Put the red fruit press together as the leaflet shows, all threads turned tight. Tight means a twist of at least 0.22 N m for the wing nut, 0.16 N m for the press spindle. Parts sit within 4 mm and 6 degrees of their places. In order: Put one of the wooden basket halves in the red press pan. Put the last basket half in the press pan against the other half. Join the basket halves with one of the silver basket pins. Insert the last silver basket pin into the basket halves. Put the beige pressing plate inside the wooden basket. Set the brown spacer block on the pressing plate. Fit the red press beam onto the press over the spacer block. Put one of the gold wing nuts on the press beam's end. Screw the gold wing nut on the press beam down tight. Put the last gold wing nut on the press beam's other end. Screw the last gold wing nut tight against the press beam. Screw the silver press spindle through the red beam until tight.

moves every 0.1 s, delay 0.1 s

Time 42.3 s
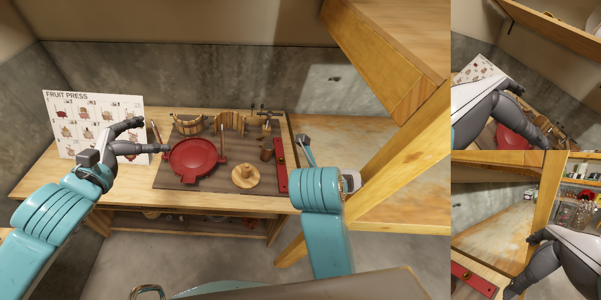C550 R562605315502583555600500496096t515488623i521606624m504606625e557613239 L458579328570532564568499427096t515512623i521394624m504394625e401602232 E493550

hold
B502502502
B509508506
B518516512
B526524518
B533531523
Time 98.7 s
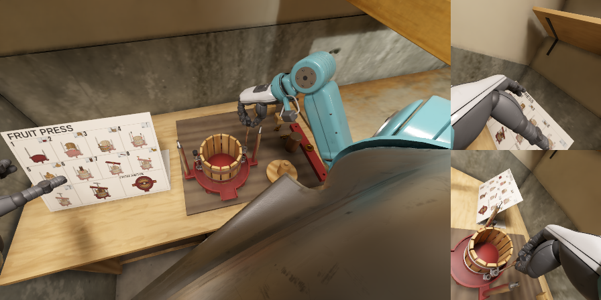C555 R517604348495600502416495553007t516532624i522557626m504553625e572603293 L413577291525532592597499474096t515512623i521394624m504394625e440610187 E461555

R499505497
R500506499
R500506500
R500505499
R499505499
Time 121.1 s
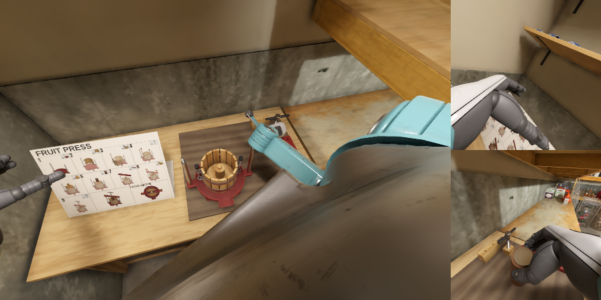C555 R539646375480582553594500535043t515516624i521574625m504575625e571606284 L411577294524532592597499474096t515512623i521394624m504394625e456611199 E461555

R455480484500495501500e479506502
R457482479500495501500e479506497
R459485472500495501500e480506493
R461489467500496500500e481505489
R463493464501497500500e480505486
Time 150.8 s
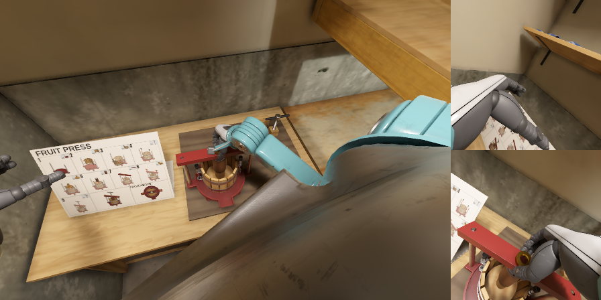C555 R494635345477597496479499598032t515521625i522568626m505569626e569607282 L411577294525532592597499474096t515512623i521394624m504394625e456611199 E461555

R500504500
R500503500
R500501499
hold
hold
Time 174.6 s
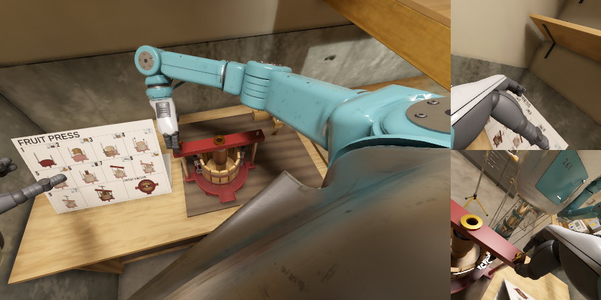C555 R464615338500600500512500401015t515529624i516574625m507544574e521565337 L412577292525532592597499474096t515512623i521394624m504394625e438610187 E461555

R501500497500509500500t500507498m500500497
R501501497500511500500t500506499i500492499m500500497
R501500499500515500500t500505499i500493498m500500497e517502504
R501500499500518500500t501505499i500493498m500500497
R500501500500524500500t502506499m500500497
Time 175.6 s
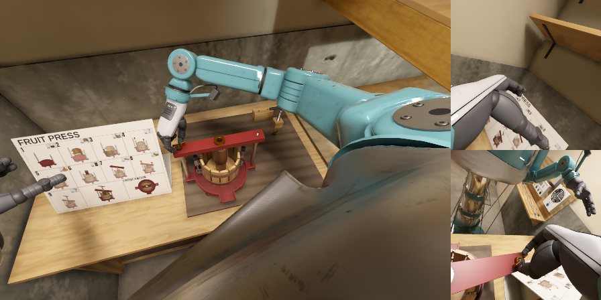C555 R465615336500600500440500420006t512533623i516565624m507544565e543570339 L412577292525532592597499474096t515512623i521394624m504394625e438610187 E461555

R500501501500533500500
R500501501500533500500i499497500
R500501500500530501500m500500501
R499501501500527500500t506505499i499496499
R499501502500524500500t507506499i499494499m500501499
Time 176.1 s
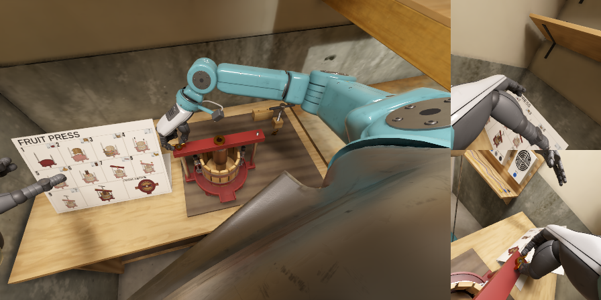C555 R465615336499600500406500465006t508533623i517565625m507544567e557570338 L412577292525532592597499474096t515512623i521394624m504394625e438610188 E461555

R500501502500521500500t508508498i500493498m500501498
R500501502500518500500
R500501503500515500500m500500498
hold
R501501503501504499500
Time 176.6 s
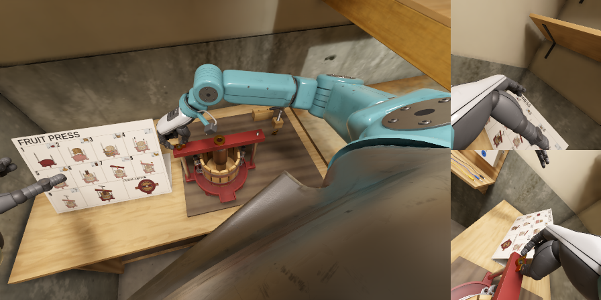C555 R465615336499600499400499495006t505533622i518564625m507545564e561572337 L412577292525532592597499474096t515512623i521394624m504394625e438610188 E461555

hold
hold
R500500501500500500500
hold
hold
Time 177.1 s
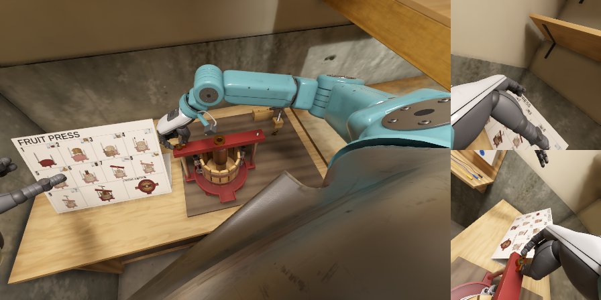C555 R465615335499600499400499495006t505533622i518564625m507545564e561572336 L412577292525532592597499474096t515512623i521394624m504394625e438610187 E461555

hold
R500500502501499499500m500501499
R501500503501496499500t510504500i499496499m500500501
R500500503501491499500t509497501i498501500m500499505
R500499502501486499500t508492502i498505501m500499507
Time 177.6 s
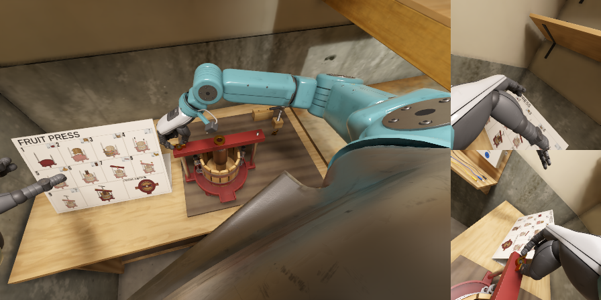C555 R465615336499600500401499489007t506533623i518564625m507545564e561571337 L412577292525532592597499474096t515512623i521394624m504394625e438610188 E461555

R500499502500483499500t508491502i498507501m500500506
R500499501500483500500t509490502i498507501m500500506
R500499500500487500500t508493501i498506500
R500498500500491500500t506495500i497504500
R500492499500495499500i498501500
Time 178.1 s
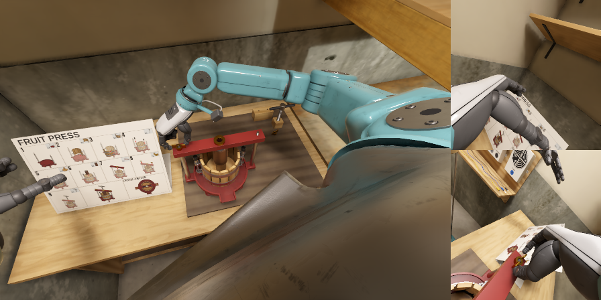C555 R465615336500600500407500463021t516521625i516572626m507544573e557570338 L412577292525532592597499474096t515512623i521394624m504394625e438610187 E461555

R501484501i500499500
R504475511t501501500i501498500
R507472524t498503500
R512482537502503501500t497503500
R515496546504506502500
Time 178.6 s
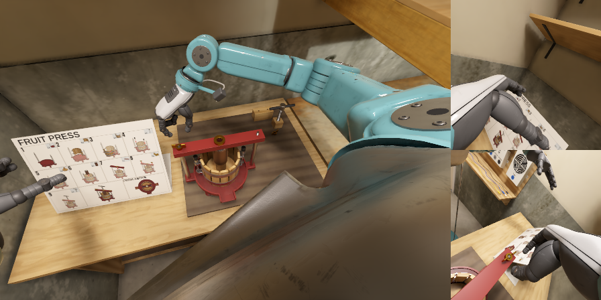C555 R467604343500600501408501460021t518521625i515571626m507544574e556566340 L412577292525532592597499474096t515512623i521394624m504394625e438610187 E461555

R516506548507509504500t498501500
R517512547511511507500t499501500
R517516545516513511500
R517518544518515514500
R519520542518516515500e532502487
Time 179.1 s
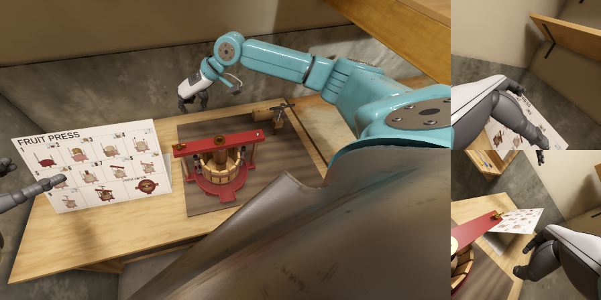C555 R476609369489597521402494479019t515523625i515571626m507544574e567564338 L412577292525532591597499474096t515512623i521394624m504394625e438610187 E461555

R521521541518516516500
R525521539515516515500
R529521536511517513500
R534521533506517509500
R537520529500517505500
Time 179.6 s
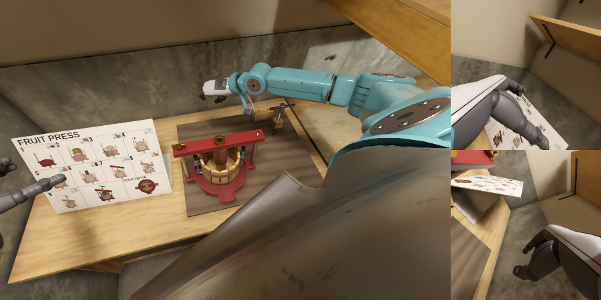C555 R489620391477584550404471505019t515523625i515571626m507544574e580567331 L412577292525532591597499474096t515512623i521394624m504394625e438610187 E461555

R540518525494518500500
R543517520490519496500
R546515515488520493500
R548514510486519491500
R548512505487518490500
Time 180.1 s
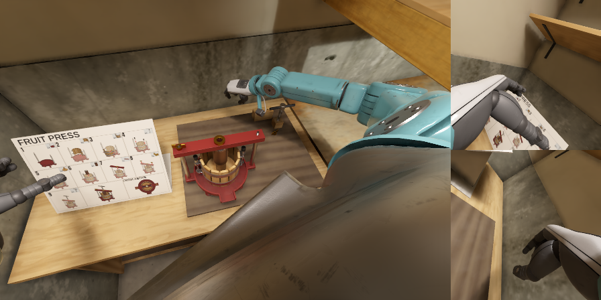C555 R512629402498591542411479541019t515523625i515571626m507544574e585569327 L412577292525532592597499474096t515512623i521394624m504394625e438610187 E461555

R548512501489518491500
R548515498492516492500
R548517498494514494500
R547522497497510496500
R544526497500506498500
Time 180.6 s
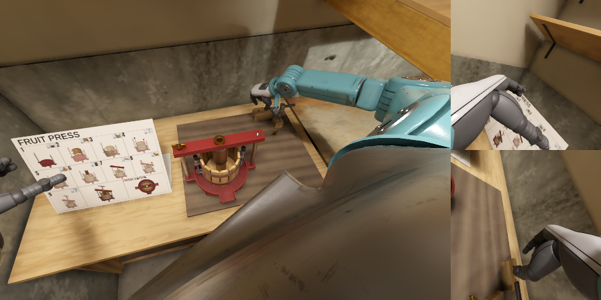C555 R539637401520595523425499567019t515523625i515571626m507544574e591565325 L412577292525532592597499474096t515512623i521394624m504394625e438610187 E461555

R540533497
R534538497
R525542498
R517542499500500500500
R508534500
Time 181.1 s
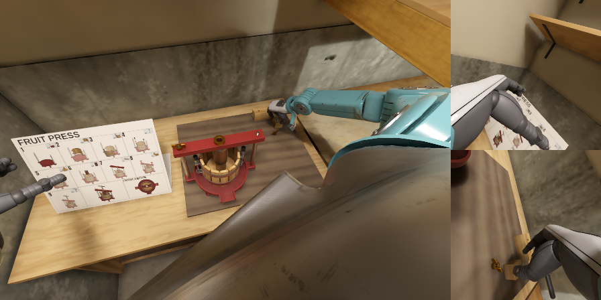C555 R557657400521595523428500569019t515523625i515571626m507544574e593568321 L412577292525532591597499474096t515512623i521394624m504394625e438610187 E461555

R503523500
R500511500
R500504500
hold
hold
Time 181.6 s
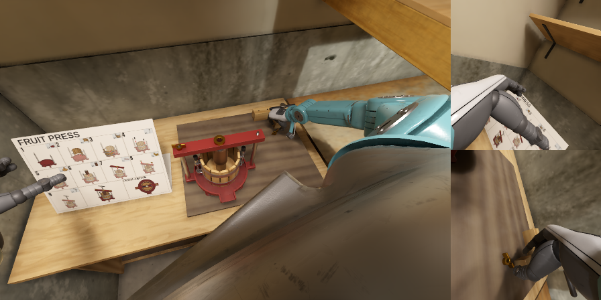C555 R559665400521595523428500569019t515523625i515571626m507544574e588573322 L412577292525532592597499474096t515512623i521394624m504394625e438610188 E461555

R499504499500499500500
R499508498499498500500
R500513498499498500500
R500516500
R499516500500499500500
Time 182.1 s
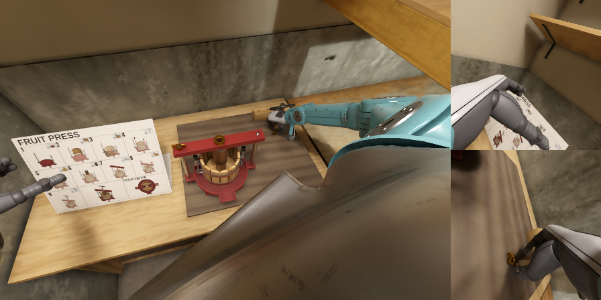C555 R559669399521595522426500568019t515523625i515571626m507544574e586575323 L412577292525532592597499474096t515512623i521394624m504394625e438610187 E461555

R500513500t500503500i500496500
R501510500t500505500i500494500
R501508500t500505500i500494500
R500505500t500505500i500493500
Rt499505500i500494500
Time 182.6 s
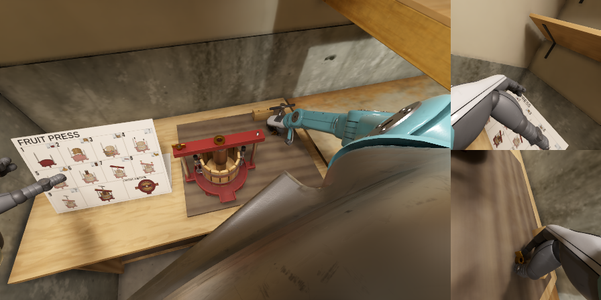C555 R559675399521595523426500567012t515528625i515565626m507544574e580582321 L412577292525532592597499474096t515512623i521394624m504394625e438610187 E461555

Rt500505500i501493500
R501501499t500505500i501492500
R501501499500500500500t500502499i501496499
Rt500505498i501492497
Rt501509497i502489496m500500497
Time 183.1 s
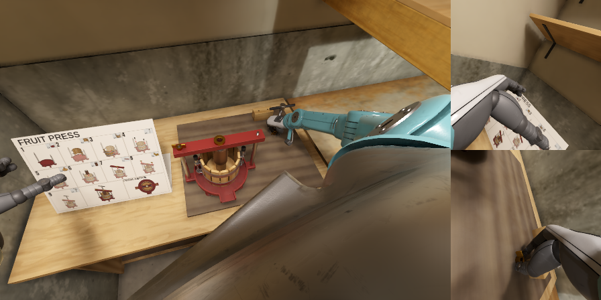C555 R559675399521595523426500567006t515531625i515561627m507544574e580583321 L412577292525532592597499474096t515512623i521394624m504394625e438610188 E461555

Rt501512497i502488496
Rm500500497 L500499500
R500496500m500500497e498499497 L500495500e512497505
R500488500m500500497e497496493 L500487500e523491510
R500478501t500508498i501491498m500500497e498490491 L501479500e525485514
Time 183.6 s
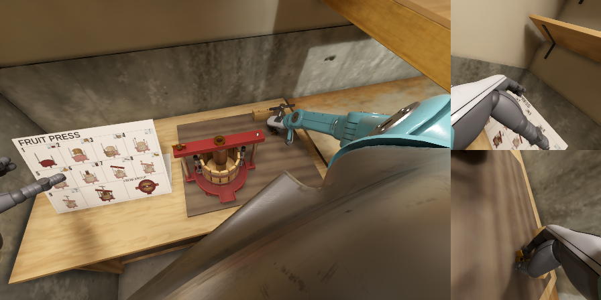C555 R559675399521595523426500567005t515532624i516560626m507544570e580584320 L412577292525532592597499474096t515512623i521394624m504394625e439611189 E461555

R500473500t501505498i501494498m500500497e502485491 L501474500e521482516
R499474500m500500497e501484493 L500475500e518481514
R500478500t500505499m500500499e498486494 L499478500e516480510
R500481500t500506499e495487494 L500481500e516480508
R501485500e491488496 L500484500e517480506
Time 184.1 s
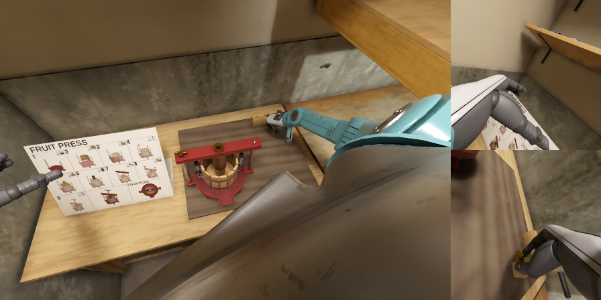C555 R558674400521595523426500567006t515531624i516560626m507544566e578588317 L411575293525532591597499474096t515512623i521394624m504394625e449613197 E461555

R500492499e488493497 L500492500e517484503
Le511493502
hold
hold
hold
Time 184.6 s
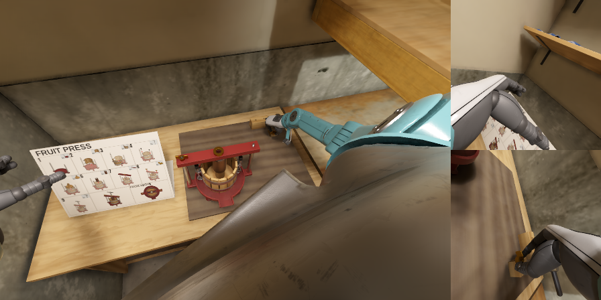C555 R558676400521595523426500567006t515531625i516560626m507544566e574590316 L411578294525532591597499474096t515512623i521394624m504394625e455611199 E461555

R500492500500501500500
R498484498
R494474491500503500500e526494486
R489466484499505501500e529496478
R485462478500506501500e526500473
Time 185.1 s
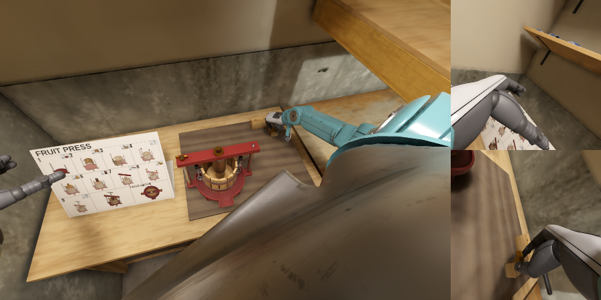C555 R556668398521595522428500569006t515531625i516560626m507544566e581588313 L411577294525532592597499474096t515512623i521394624m504394625e455611199 E461555

R480464472500507500500t501508498
R478467469500508500500t501509498i501493498m500500499
R477469468500508500500t501510497i501491497m500500498
R477470467500509500500t501510497i501490497
R477470467500509500500t501511497i502489497m500501498
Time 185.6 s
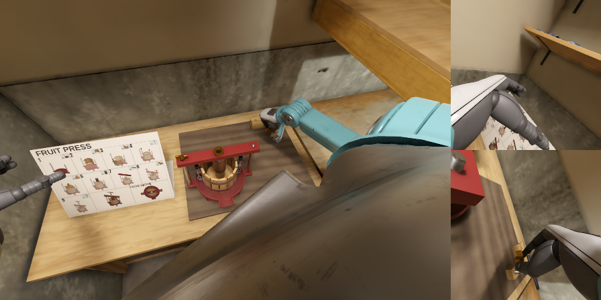C555 R545649382524595519438500578005t516532624i516560626m507544565e590591298 L411578294525532592597499474096t515512623i521394624m504394625e455611199 E461555

R476470467500508500500
R476470467500508500500m500501498
R476471466500508500500i501488496
R476472466500507500500
R476477466499506500500
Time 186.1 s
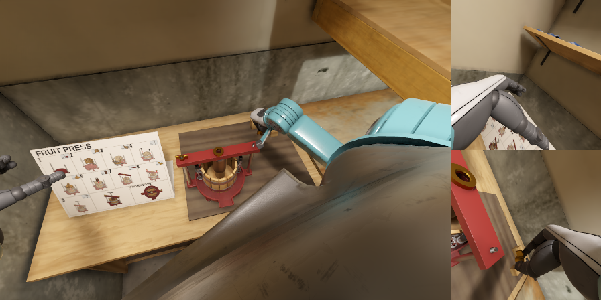C555 R533633364526595516451499587006t516532624i516560626m507546563e586598288 L411577294525532592597499474096t515512623i521394624m504394625e455611199 E461555

R478484468499505500500
R485496478500504499500
R492507489t500509497i501490497
R497508496t500508498i501491498
Rt500505499i501495499m500499501
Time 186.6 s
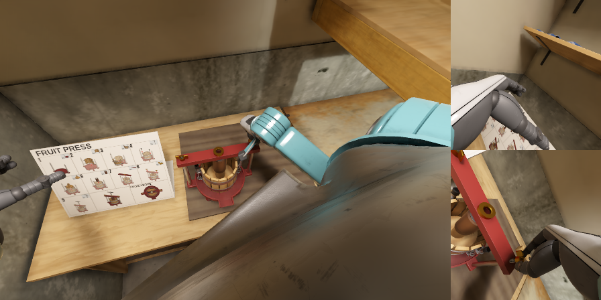C555 R525630352528595514458500591006t516532624i515560626m507546563e579603284 L411577294525532592597499474096t515512623i521394624m504394625e455611199 E461555

R500501500i501494498m500499502
Rm500499503
hold
R500502500499500501500
R501503501
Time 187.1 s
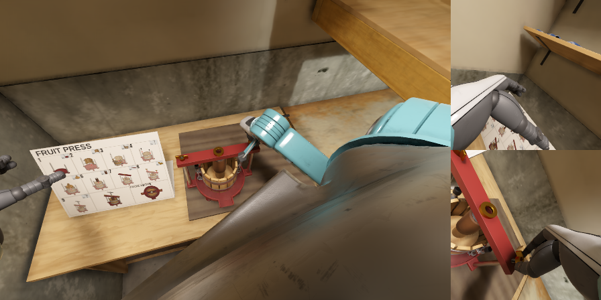C555 R525630352528595513457500590006t515531625i516560626m507544565e579603283 L411577294525532592597499474096t515512623i521394624m504394625e455611199 E461555

R501505501
R500505500m500500501
R500506499
R500506500
hold
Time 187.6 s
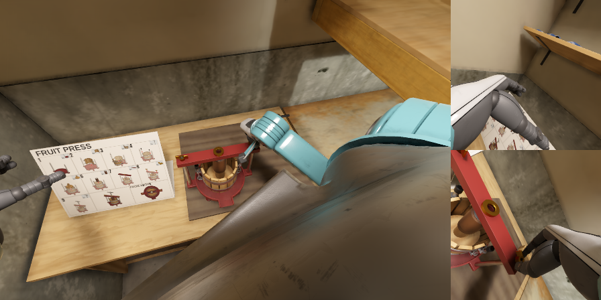C555 R525633352527595513457500591006t515531625i516560626m507544566e579603282 L411577294525532592597499474096t515512623i521394624m504394625e455611199 E461555

Rt501507498
Rt501508498i501493498m499500499
Rt501509497i501491497
R500501500500502500500t501511497i501490497m500501498
R500501500500509500500t502512497i502489497m500501498
R500501501500518500500
R500502501500527500500m500500498
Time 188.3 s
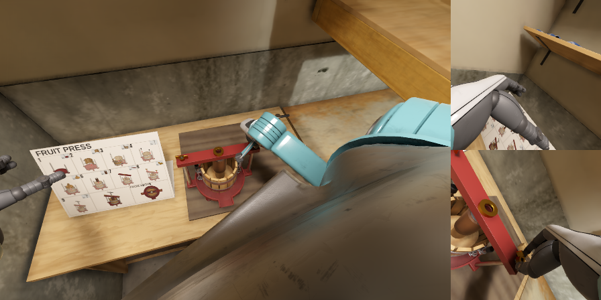C555 R525633352528595511466500594006t515532624i516560626m506545564e577604282 L411577294525532592597499474096t515512623i521394624m504394625e455611199 E461555

R500502501500534499500t502511497
R500501501500533499500
R500501500499527500500t502508498i501492498
R499500500500516501500t501503499i500497499
R498498500500506503500t500499500i500501500m500500501
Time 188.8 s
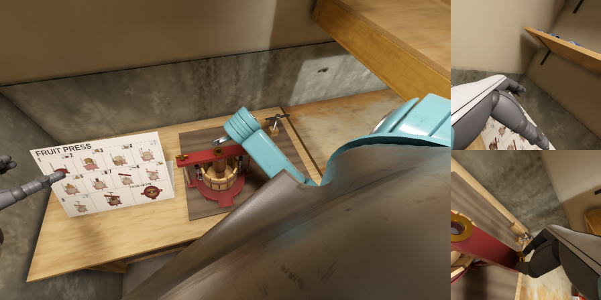C555 R525633352529595495517500599006t514532624i516560626m507545563e557610282 L411578294524532592597499474096t515512623i521394624m504394625e455611199 E461555

R499495499501501505500t500499500e503500500
R503493500501500507500t501498500i500501500
R513493501501500508500t501497500i500501499
R521495499502500509500t501494500i500506499m500500501
R521497485502500510500t500490500i499511500m500498504e528495473
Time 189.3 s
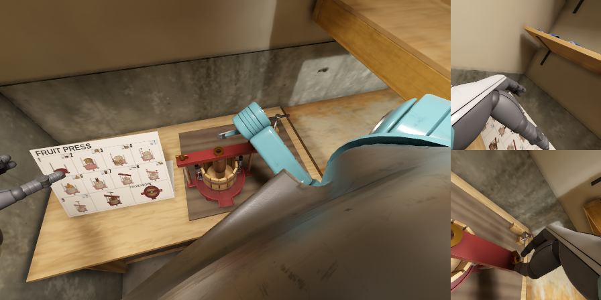C555 R528630352518598496519501598010t515529624i516562626m507545564e559610280 L411577294525532592597499474096t515512623i521394624m504394625e455611199 E461555

R515498469502500510500i499511500m500499503e535491467 L500500500
R498499463502499509500m500499507e527492468
R480501467501499508500m500500506e516494482
R471504487501498506500m500500506e501499501
R471506508500496503500e489505515
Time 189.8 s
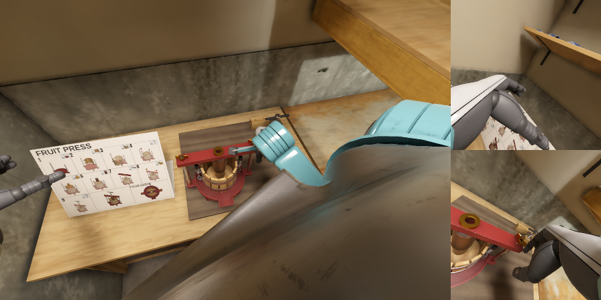C555 R526630338502600500517500598024t515520624i515574626m507543571e572607267 L411577294525532592597499474096t515512623i521394624m504394625e455611199 E461555

R480504520500495501500
R490501523500494501500m500500501e489504517
R503500522500493501500e500500512
R514500519500493500500e513495509
R524500511500492500500
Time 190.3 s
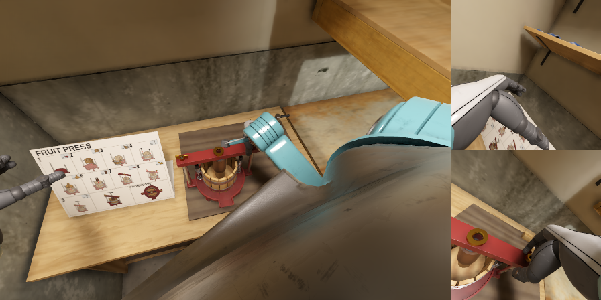C555 R520631348499600500507500600023t515519624i515572625m507543574e568608275 L411577294525532592597499474096t515512623i521394624m504394625e455611199 E461555

R527500501500491500500
R524500488500491500500i499503500
R516501478500490500500
R503501475500489500500
R491500479500489500500i500496500
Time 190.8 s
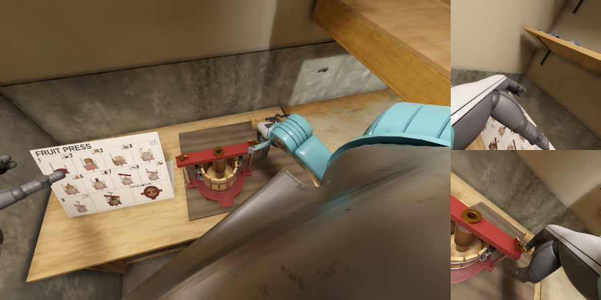C555 R531632344500600500489500599026t515519624i514578626m507544574e582602270 L411577294525532592597499474096t515512623i521394624m504394625e455611199 E461555

R482500489500488500500
R478501501500487500500i501495500
R482501514500487500500i502496500
R491501523499486500500
R505500525499486500500
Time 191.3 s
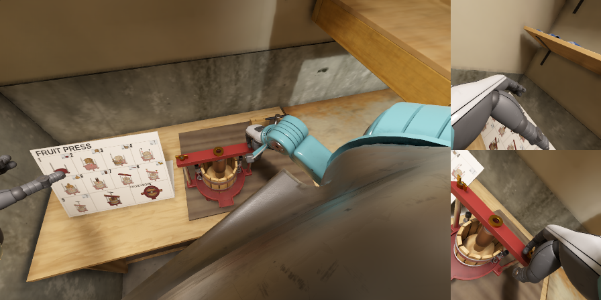C555 R522632343500600500467500594023t515519624i515571625m507544574e585600273 L411577294525532592597499474096t515512623i521394624m504394625e455611199 E461555

R517500522500486500500i500502500
R526500513500486501500i499504500
R529500502500485500500
R524500490501485500500i499503500
R516501481500485500500
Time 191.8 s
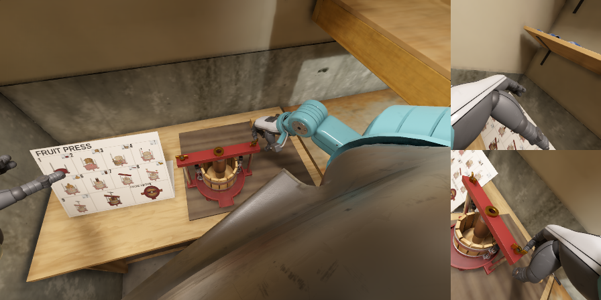C555 R532632350500600500442500581026t515519624i515576626m507544574e598590281 L411578294525532592597499474096t515512623i521394624m504394625e455611199 E461555

R503501478500485500500i500497500
R490501481500484500500
R481500492500484500500i501495499
R478501504499484500500i501496499
R483501517499484500500
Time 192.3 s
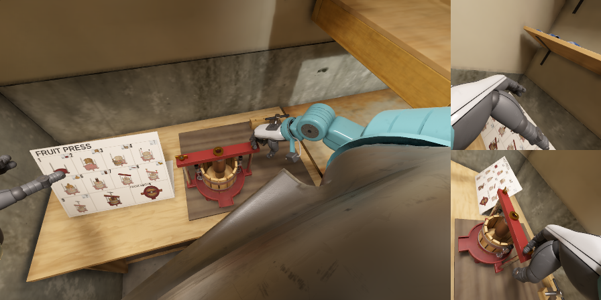C555 R529632343500600500421500562023t515519624i515572625m507544574e605581282 L411577294524532592597499474096t515512623i521394624m504394625e455611199 E461555

R492501525500484500500i500501501
R503500526500485500500i500503501
R512500522500487500500i499504501
R514500514500491500500i499504501
R511500506500494500500i499502500
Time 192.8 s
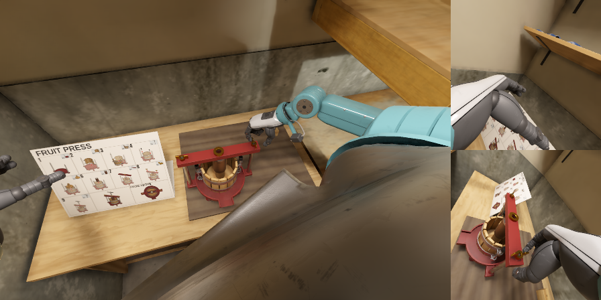C555 R529632353500600499408500538024t515519624i516574626m507544574e605573300 L411578294525532592597499474096t515512623i521394624m504394625e455611199 E461555

R506500501501497500500
R503500500
R501500500500500500500i500497500
hold
Ri500496500
